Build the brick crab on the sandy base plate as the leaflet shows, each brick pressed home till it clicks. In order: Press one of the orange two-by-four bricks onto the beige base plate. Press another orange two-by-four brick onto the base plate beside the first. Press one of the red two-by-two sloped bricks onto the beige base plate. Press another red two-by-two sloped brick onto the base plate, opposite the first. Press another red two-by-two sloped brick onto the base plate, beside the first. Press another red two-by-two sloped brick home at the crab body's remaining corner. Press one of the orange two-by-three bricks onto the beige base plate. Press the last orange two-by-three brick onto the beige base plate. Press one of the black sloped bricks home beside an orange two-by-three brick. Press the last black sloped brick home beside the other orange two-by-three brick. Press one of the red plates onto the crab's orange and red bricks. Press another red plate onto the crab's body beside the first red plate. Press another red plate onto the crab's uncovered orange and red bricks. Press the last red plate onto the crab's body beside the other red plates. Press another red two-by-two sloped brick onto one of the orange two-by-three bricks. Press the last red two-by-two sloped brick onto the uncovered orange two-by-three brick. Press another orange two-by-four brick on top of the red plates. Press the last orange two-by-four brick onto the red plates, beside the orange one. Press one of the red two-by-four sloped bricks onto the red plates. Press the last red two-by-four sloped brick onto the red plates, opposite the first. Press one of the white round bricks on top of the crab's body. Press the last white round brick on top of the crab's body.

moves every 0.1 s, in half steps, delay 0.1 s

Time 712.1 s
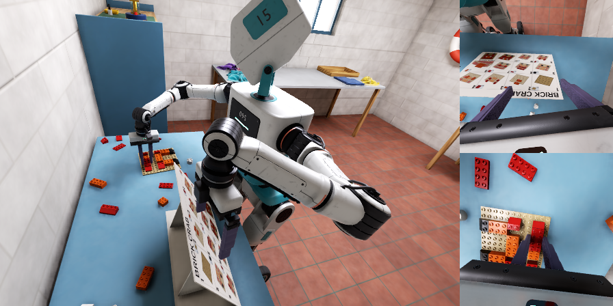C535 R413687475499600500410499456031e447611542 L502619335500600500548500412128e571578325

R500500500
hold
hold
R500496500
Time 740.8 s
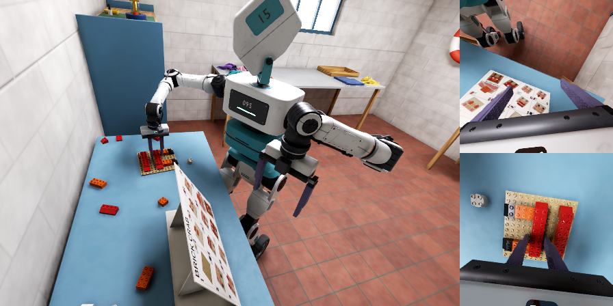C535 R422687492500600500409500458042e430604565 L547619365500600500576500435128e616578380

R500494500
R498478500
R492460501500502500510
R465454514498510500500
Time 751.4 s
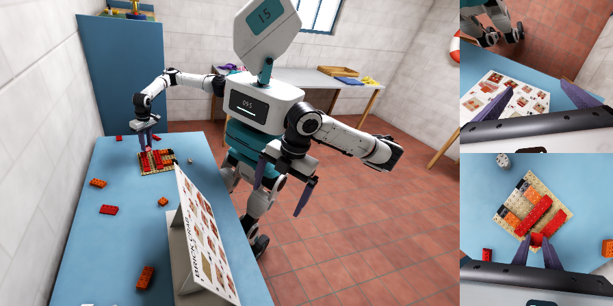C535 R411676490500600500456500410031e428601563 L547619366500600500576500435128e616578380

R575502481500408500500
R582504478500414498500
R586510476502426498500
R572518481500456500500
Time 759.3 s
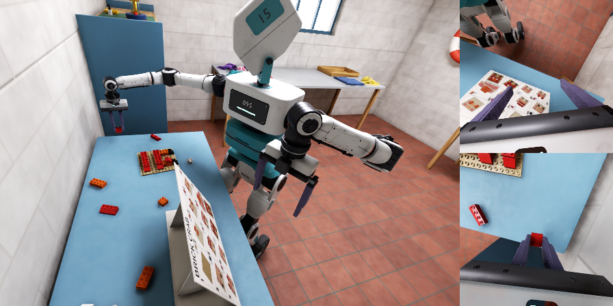C535 R362674527499600500414499448031e429599566 L547619365500600500576500435128e616578380

R609494463500428496500
R609500462500418496500
R609502461500414496500
R611502462498412496500
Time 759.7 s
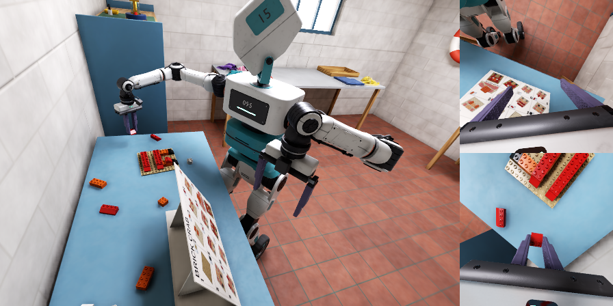C535 R386672519499600501456500410031e436596577 L547619365500600500576500435128e616578380

R611502462498414496500
R609502462500420498500
R607504461500428498500
R603508463500442496500
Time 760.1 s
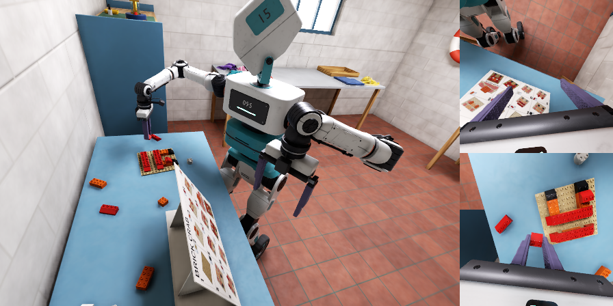C535 R410672511499600500517500402031e438594580 L547619365500600500576500435128e616578380

R593512466500458496500
R568520475500478498500
R545526483
R523520492
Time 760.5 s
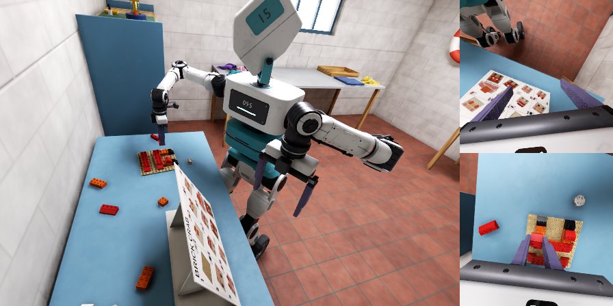C535 R428676505500600501542501409031e436596578 L547619365500600500576500435128e616578380

R506512498
R500506500
hold
hold
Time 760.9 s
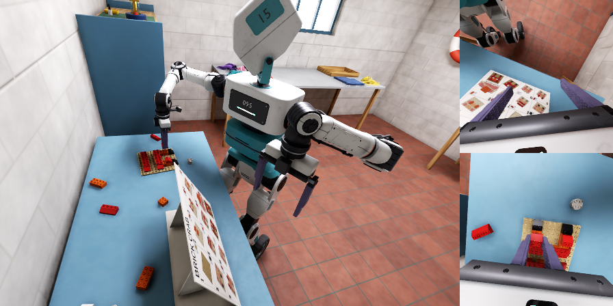C535 R429678504500600500542500409031e436596577 L547619365500600500576500435128e616578380

R500500500
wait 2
R500522500
R500540502
R500532502
R500516502
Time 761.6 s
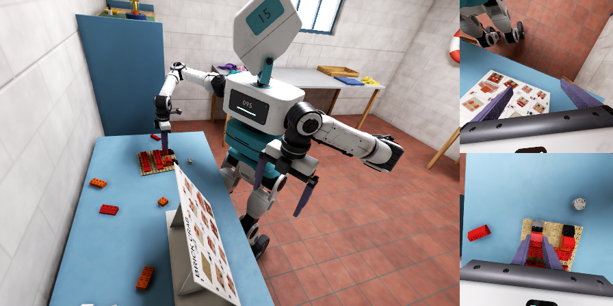C535 R429683504500600500542500409031e436597576 L547619365500600500576500435128e616578380

R498506498
R494504496
R496502494
R500500494
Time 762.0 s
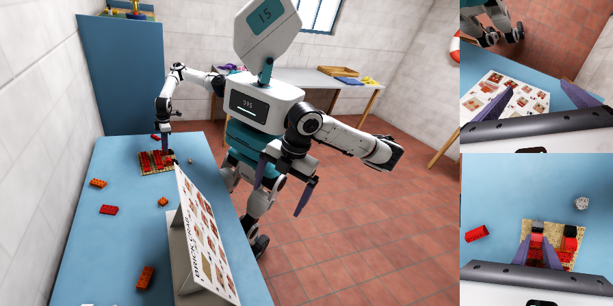C535 R429684504500600500542500409031e435598576 L547619365500600500576500435128e616578380

R504502502
R505506510
R503514508
R500520504
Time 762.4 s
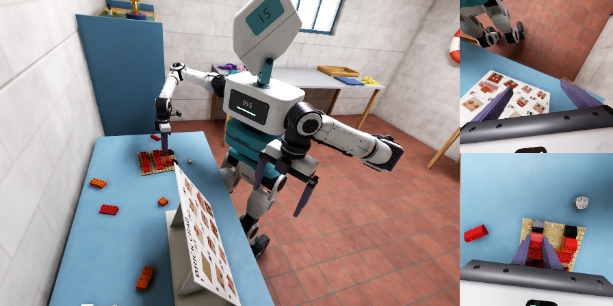C535 R429684504499600499542500409031e436597577 L547619365500600500576500435128e616578380

R500518502
R500516502
hold
hold
R500508502500500500505
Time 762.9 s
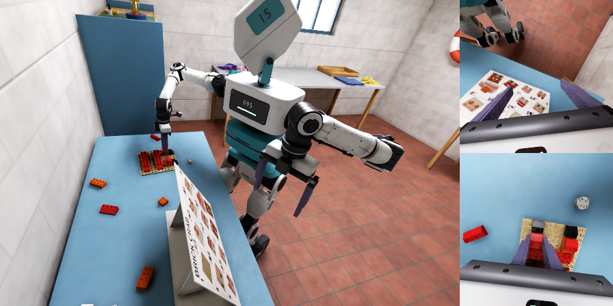C535 R429685504500600499542500409031e436598576 L547619366500600500576500435128e616578380

R500502500500500500512
R500500500
hold
hold
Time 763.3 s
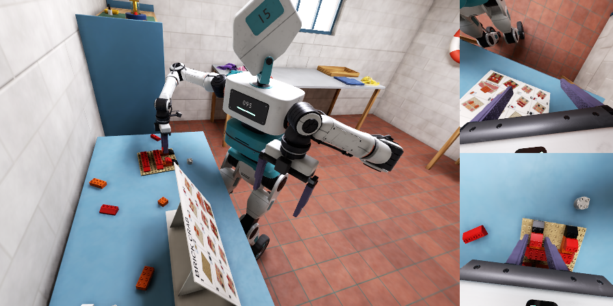C535 R429685504500600500542500409043e436598576 L547619365500600500576500435128e616578380

R500496500
R500484500
R500468500
R500454500
R500446500
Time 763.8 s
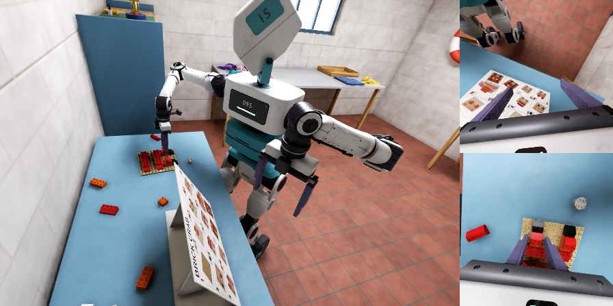C535 R429680504500600499542500409043e437596578 L547619365500600500576500435128e616578380

R500456500
R500472500
R500488500
hold
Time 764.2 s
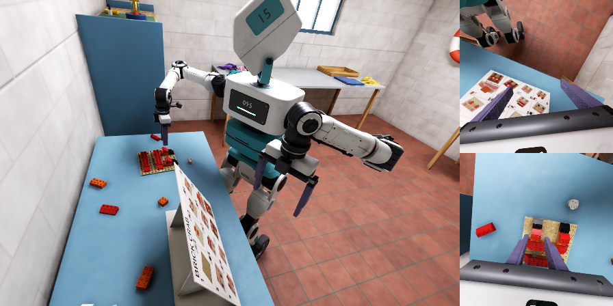C535 R429671504500600499542500409043e437595578 L547619365500600500576500435128e616578380

R500500500
hold
B499500501
B498500508
B497500521
L502500500 B496500535
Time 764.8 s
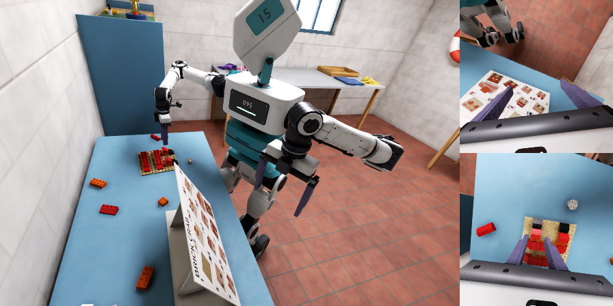C535 R430671502500600499544500410043e435595576 L550619366500600500577500436128e620578383

R500500498 B494500548
R500500498500498500500 L502500500 B493499558
L502500500 B492499565
L502500500 B491500569
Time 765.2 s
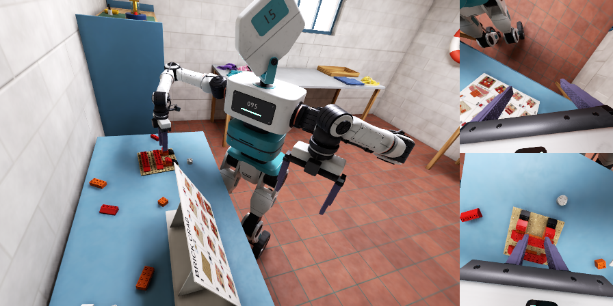C535 R433671485500600499558500419043e426595557 L573619369500600500586500449128e641578399

R501500498 B491500570
B491499567
B492499562
B493500553
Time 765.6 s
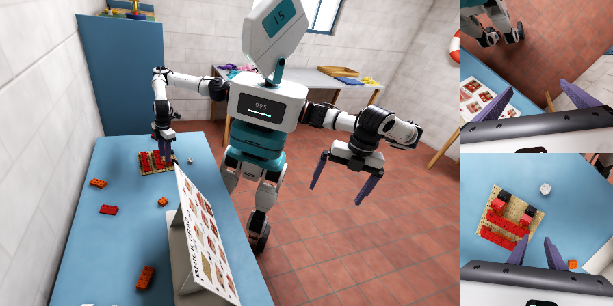C535 R440671465500600500572500431043e420595538 L600619379500600500594500466128e658579417

R500500500 B495500542
R499500502 L498500499 B497500529
B498500515
R499502502 L497500498
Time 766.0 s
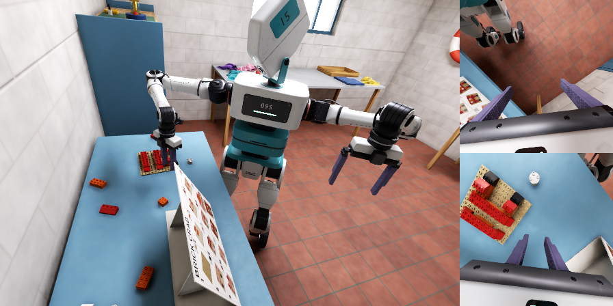C535 R447671452500600500581500442043e418595521 L618619388500600500598500479128e671578435

hold
hold
hold
hold
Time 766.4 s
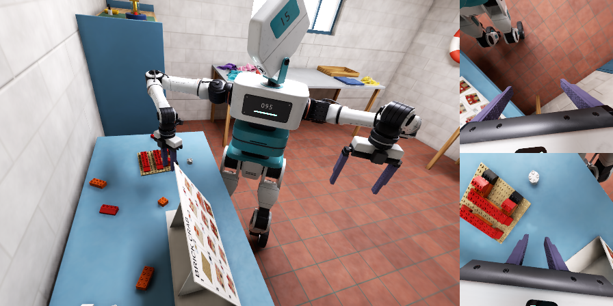C535 R448672452500600499581500442043e418595521 L617619388500600500598500480128e670578435

R483500496500504500510
R462500492500510500500
R435502486500524500500
R408502480499536502500
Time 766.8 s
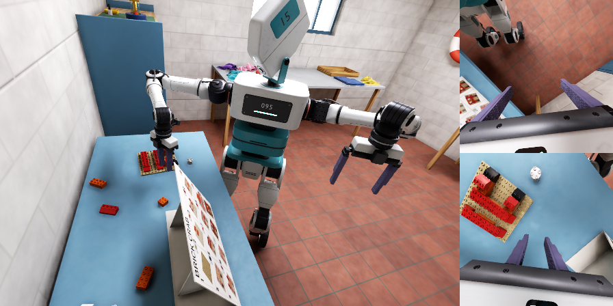C535 R439672450500600499575500434043e418594522 L618619388500600500598500480128e670578435

R392502475498548503500
R383504474498558503500
R382504473498564503500
R382502473498568506500
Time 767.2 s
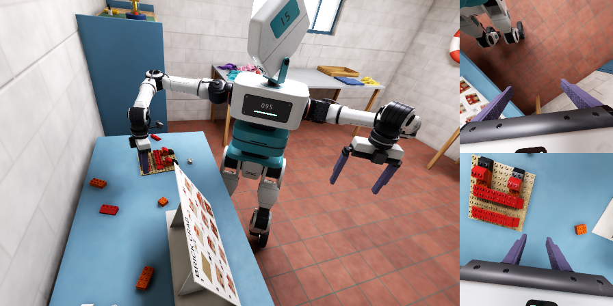C535 R417672445499600499547500412053e418595521 L618619388500600500598500480128e670578435

R380502475498568506500
R380502475498564506500
R385504475499556504500
R390508474499548504500
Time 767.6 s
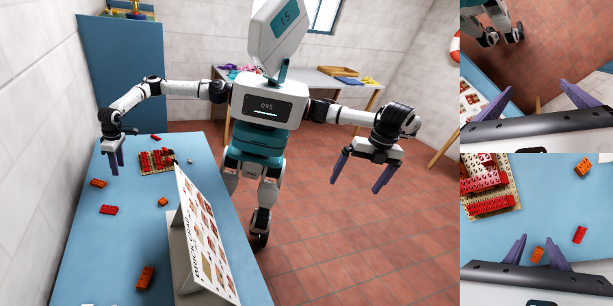C535 R388673439496600500494500400053e417600509 L618619388500600500598500480128e670578435

R404518478499536504500
R421526482499522504500
R451540487
R481548492499502504500e506512480
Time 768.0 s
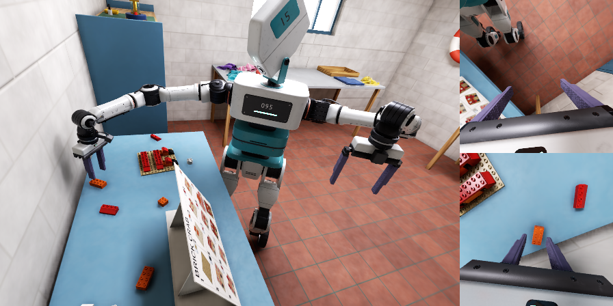C535 R372678436496600501475500403053e419605497 L618619388500600500598500480128e670578435

R497538498e501504496
R500520500
R499508497
hold
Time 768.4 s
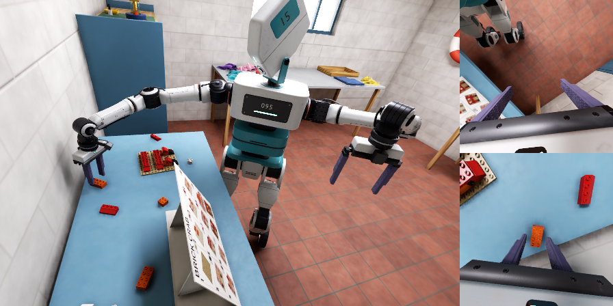C535 R371685436494600501475500403053e419606494 L618619388500600500598500480128e670578435

hold
R500500500
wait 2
R500512500500500500494
R499522502
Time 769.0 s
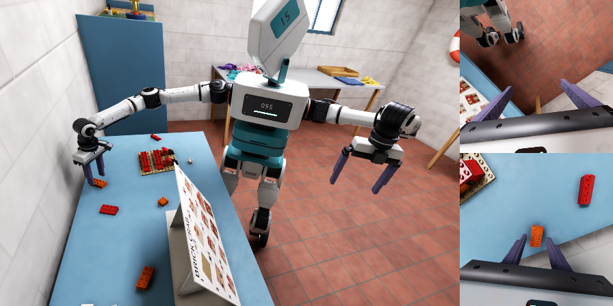C535 R370685435494600501475499403053e419607494 L618619388500600500598500480128e670578435

R500528500
R500528500
R500518500500502500500
R500506500500502500460
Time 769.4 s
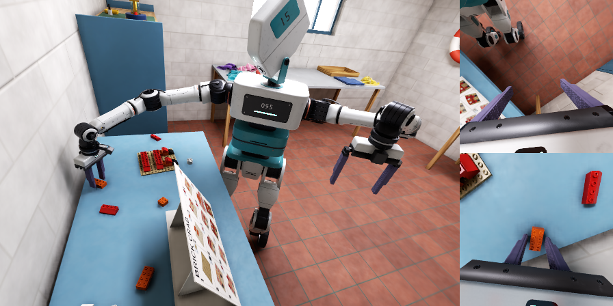C535 R370691436494600501475500403047e420609493 L618619388500600500598500480128e670578435

R500500500500500500460
R500500500500500500469
hold
R500496500
R500476500
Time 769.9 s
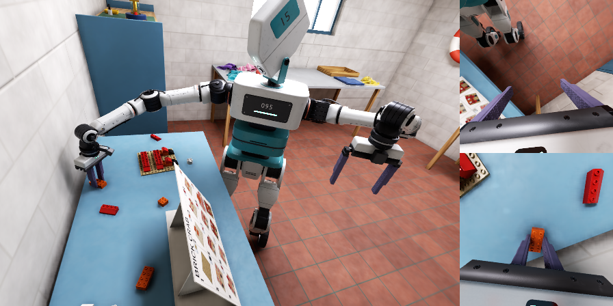C535 R370691436494600501474500403031e420609493 L618619388500600500598500480128e670578435

R500452500
R506430499500498500500
R516414494501496498500
R537414484501492498500
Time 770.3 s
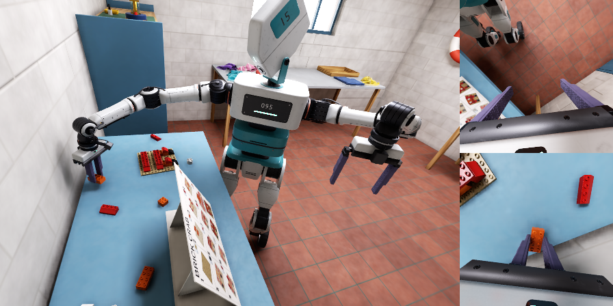C535 R371679435494600501475499403031e419604496 L618619388500600500598500480128e670578435

R562420471501488498500
R578426465501484498500
R587430461501482496500
R591432459501478496500
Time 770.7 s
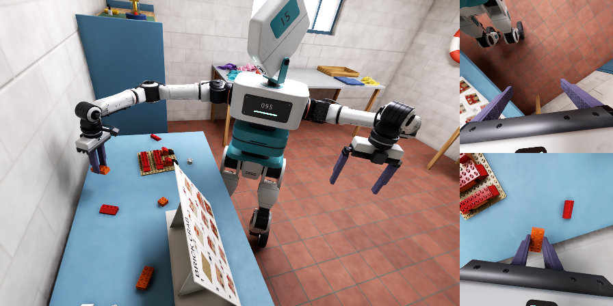C535 R386661429494600501485500401031e418600497 L618619388500600500598500480128e670578435

R591432459501476496500
R591432459501476496500
R591430459501476496500
R593430460501476496500
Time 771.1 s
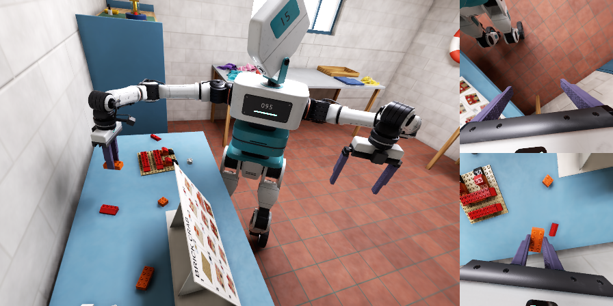C535 R406646420496600500503500400031e419597490 L618619388500600500598500480128e670578435

R593432460501476496500e514472449 Le500500500
R591432459501476496500e517452452
R588432460499478497500e520440455
R584436462501482498500e525438459
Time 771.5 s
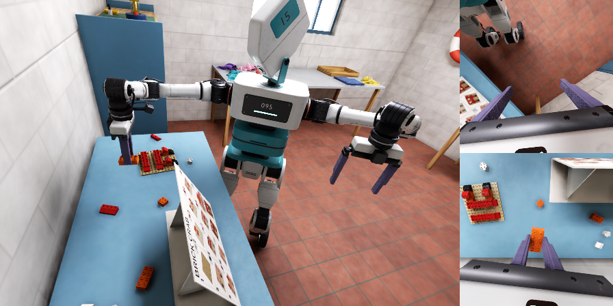C535 R426630411499600500522500402031e423588480 L618619388500600500598500480128e670578435

R577440466501486498500e528440461
R557454475499492497500e523452472
R534474484499496497500e515468484
R514490493e507484493
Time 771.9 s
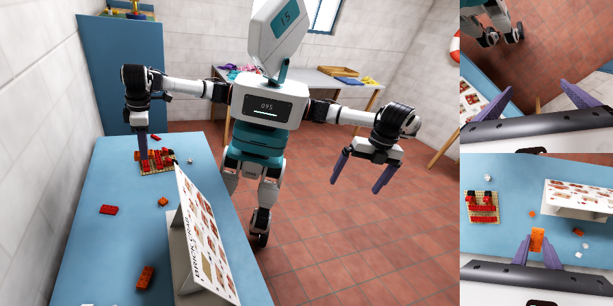C535 R441619404499600500530500405031e428577473 L618619388500600500598500480128e670578435

R504496498
R500500500
hold
hold
hold
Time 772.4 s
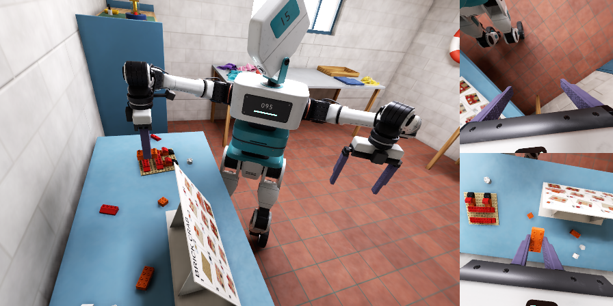C535 R442618404500600500531500405031e428577473 L618619388500600500598500480128e670578435

B498500504
B492500516
B484500533
R504496501 B476499548
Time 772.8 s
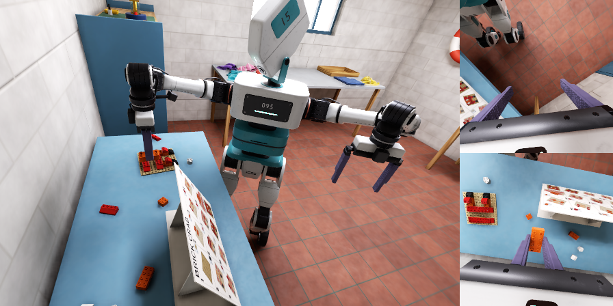C535 R448618401500600500535500407031e431577470 L624619395500600500599500485128e675578444

L505500504 B471498558
B468498563
R500500500 B468498563
B471498558
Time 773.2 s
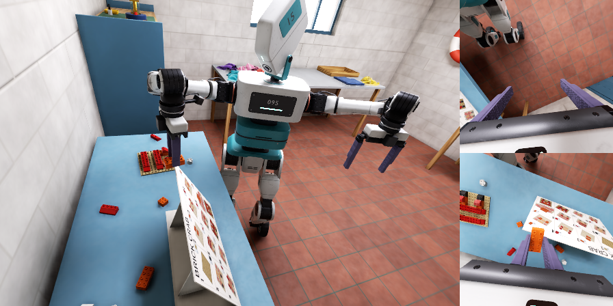C535 R472618397500600500553500415031e443576460 L646619424500600500600500504128e687579482

B476499548
B484500534
R497502500 B492500517
L498500497 B502500506
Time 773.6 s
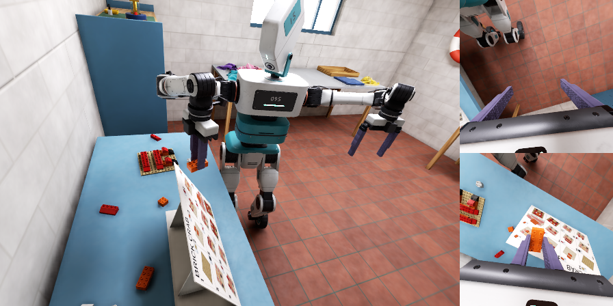C535 R487617396500600500562500421031e450576456 L657619443500600499599500515128e690579504

R496502498 L496500495 B515500504
B529500507
B541500512
B550501515
